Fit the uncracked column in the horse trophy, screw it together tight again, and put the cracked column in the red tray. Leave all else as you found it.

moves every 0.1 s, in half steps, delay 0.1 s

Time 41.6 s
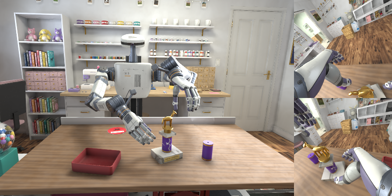C512 R505585440575566511515500401074t515502625i521591626m504592625r488592622l472594607e419568527 L535550428499597476448520583072t515497624i521410626m504410626r487409621l473409609e563530531

R534532500
hold
hold
hold
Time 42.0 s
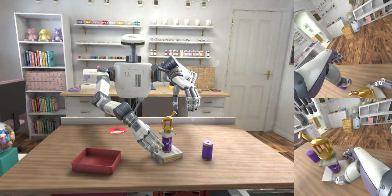C512 R512593439574566512516500401074t515502625i521591626m504592625r488592622l472594607e427567527 L536550428499597476448520583072t515497624i521410626m504410626r487409621l473409609e563530531

R500500500
hold
hold
L500498498
hold
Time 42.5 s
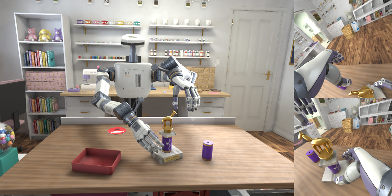C512 R512593439574566512515500401074t515502625i521591626m504592625r488592622l472594607e427567527 L535550429499597476448520583072t515497624i521410626m504410626r487409621l473409609e563530531

hold
hold
R516508506 L500518500
R530516512e508494498 L500536498498498500500
R530528512e506492498 L500556498
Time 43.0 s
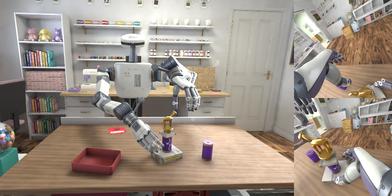C512 R513593439574566512515500401074t515502625i521591626m504592625r488592622l472594607e428567527 L535550428499597476449520583072t515497624i521410626m504410626r487409621l473409609e563530531

R514532504e502492496 L502558500500500500500
R502534502e500500500 L498542512500512498500
R500528502e502502500 L494518524500526494500
R500526502500498502500 L482500546500534492500
